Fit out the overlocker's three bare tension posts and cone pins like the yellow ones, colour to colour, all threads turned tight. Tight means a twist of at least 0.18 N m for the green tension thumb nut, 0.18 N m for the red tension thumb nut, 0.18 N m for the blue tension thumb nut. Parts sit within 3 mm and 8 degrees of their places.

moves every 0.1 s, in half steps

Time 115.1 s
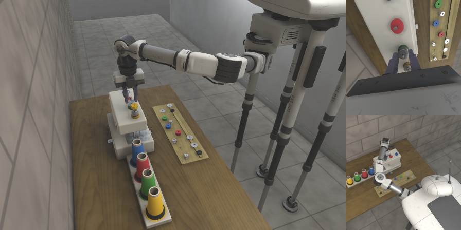C536 R457645467500600500595500532027e542594440

R500510500
R500512500
R500512500
R500510500
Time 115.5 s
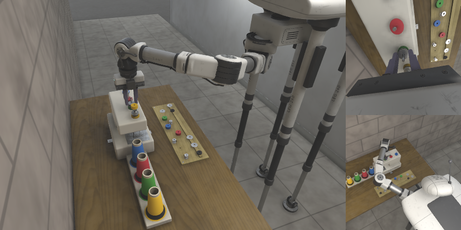C536 R457647468500600500595500532027e542595439

R500508500
hold
hold
hold
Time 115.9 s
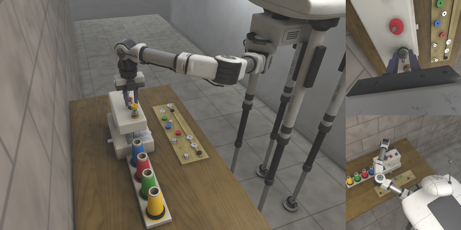C536 R457648468500600500595500532027e542596439

R500502500500500500510
hold
hold
hold
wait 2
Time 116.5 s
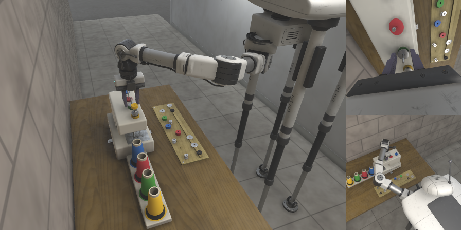C536 R457648468500600500595500532037e542596439

hold
hold
R500478500
R502454500
R510444500500506500500
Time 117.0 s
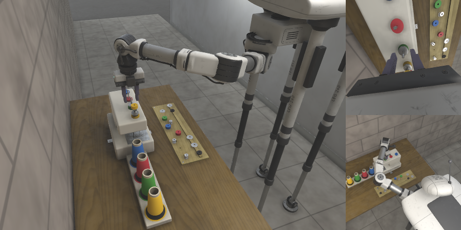C536 R457642468500600500595500532037e542593440

R520448498500514500489
R534468495500524500500
R544488495500530500500
R543498493500530500500
